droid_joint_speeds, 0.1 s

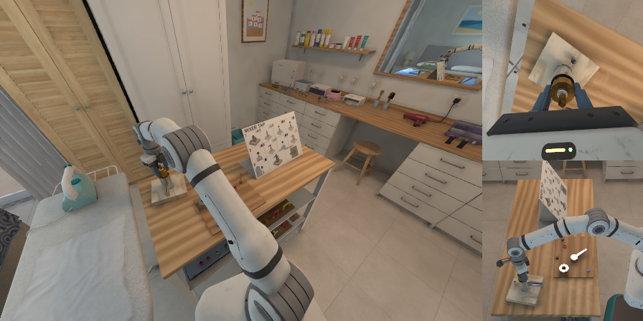R joints -24 47 63 1 70 162, 678 281 140, -1 1 -100, 67 -74 -1, 44. Torso joints 501. Base. Camera 4 120 683, 72 -27 -64, -35 -94 0

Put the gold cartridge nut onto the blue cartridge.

[-0.01, 0.03, -0.04, -0.05, 0.04, 0.05, 0.49, 0.000, 0.000, 0.000, 0.00]
